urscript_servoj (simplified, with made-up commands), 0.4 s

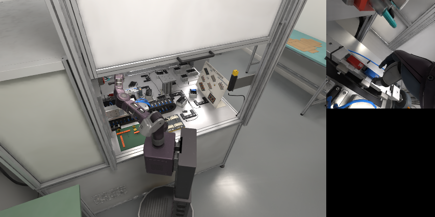R joints 106 23 95 51 -99 -55 -14, 497 -629 288, 1 2 -100, 48 -88 -1, 19, tips 12 17 105, 13 61 106, 5 36 63, -8 34 55, -18 33 50. Torso joints 731. Base. Camera -52 558 1252, 10 -72 -69, -99 -13 0
servoj([1.8540, 0.3986, 1.6617, 0.8879, -1.7295, -0.9607, -0.2529])
rq_move(195)
set_thumb([0.012, 0.017, 0.105])
set_index([0.013, 0.061, 0.106])
set_middle([0.005, 0.036, 0.063])
set_ring([-0.008, 0.034, 0.055])
set_little([-0.018, 0.033, 0.050])
set_torso([0.731])
set_base([0.000, 0.000, 0.0000])

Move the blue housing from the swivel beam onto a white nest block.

servoj([1.8432, 0.4143, 1.6640, 0.8558, -1.7219, -0.9537, -0.2426])
rq_move(196)
set_thumb([0.012, 0.018, 0.105])
set_index([0.012, 0.060, 0.106])
set_middle([0.005, 0.036, 0.062])
set_little([-0.017, 0.033, 0.049])
set_base([0.000, 0.000, 0.0004])
